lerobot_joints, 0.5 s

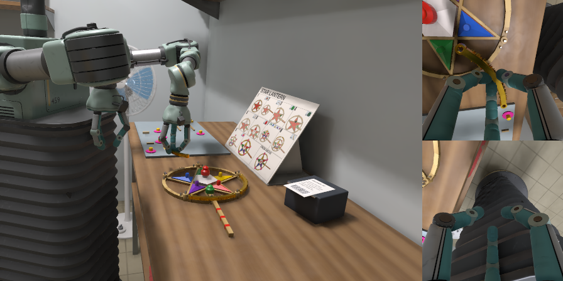R joints 99 19 -85 143 -113 107 62, 267 -61 149, 0 0 -100, -89 -46 0, 31, tips 0 -24 147, 20 12 146, -21 12 146. L joints 102 35 -107 120 -108 87 -69, 399 125 86, -7 -6 -100, -58 -81 9, 5, tips 0 14 146, 7 -6 143, -6 -6 143. Torso joints 309. Base. Camera 698 -838 418, -17 94 -28, 98 19 6
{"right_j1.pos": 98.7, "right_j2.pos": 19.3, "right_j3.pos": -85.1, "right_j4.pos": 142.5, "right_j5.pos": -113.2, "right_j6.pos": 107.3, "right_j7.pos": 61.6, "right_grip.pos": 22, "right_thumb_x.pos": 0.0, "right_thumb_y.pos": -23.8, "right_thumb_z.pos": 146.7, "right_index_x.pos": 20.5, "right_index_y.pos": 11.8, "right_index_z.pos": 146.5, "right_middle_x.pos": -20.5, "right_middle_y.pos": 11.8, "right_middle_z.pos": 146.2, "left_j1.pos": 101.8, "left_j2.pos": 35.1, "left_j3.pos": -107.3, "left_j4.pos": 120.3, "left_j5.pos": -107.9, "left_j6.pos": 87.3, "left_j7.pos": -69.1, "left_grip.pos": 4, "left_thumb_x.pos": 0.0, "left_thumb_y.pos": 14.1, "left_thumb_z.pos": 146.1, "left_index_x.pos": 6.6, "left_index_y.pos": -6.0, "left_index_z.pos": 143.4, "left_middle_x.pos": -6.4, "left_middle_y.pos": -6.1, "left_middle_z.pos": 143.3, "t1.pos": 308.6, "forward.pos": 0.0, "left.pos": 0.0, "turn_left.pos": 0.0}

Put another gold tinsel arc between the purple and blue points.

{"right_j1.pos": 98.7, "right_j2.pos": 19.3, "right_j3.pos": -85.0, "right_j4.pos": 142.6, "right_j5.pos": -113.2, "right_j6.pos": 107.4, "right_j7.pos": 61.7, "right_grip.pos": 22, "right_thumb_x.pos": 0.0, "right_thumb_y.pos": -23.9, "right_thumb_z.pos": 146.7, "right_index_x.pos": 20.0, "right_index_y.pos": 12.1, "right_index_z.pos": 146.4, "right_middle_x.pos": -20.1, "right_middle_y.pos": 11.9, "right_middle_z.pos": 146.2, "left_j1.pos": 96.7, "left_j2.pos": 16.6, "left_j3.pos": -105.4, "left_j4.pos": 104.8, "left_j5.pos": -106.5, "left_j6.pos": 84.6, "left_j7.pos": -76.8, "left_grip.pos": 0, "left_thumb_x.pos": 0.0, "left_thumb_y.pos": 4.3, "left_thumb_z.pos": 141.5, "left_index_x.pos": 0.6, "left_index_y.pos": 0.0, "left_index_z.pos": 139.1, "left_middle_x.pos": -1.2, "left_middle_y.pos": -0.4, "left_middle_z.pos": 138.8, "t1.pos": 308.5, "forward.pos": -0.1, "left.pos": 0.2, "turn_left.pos": 0.0}
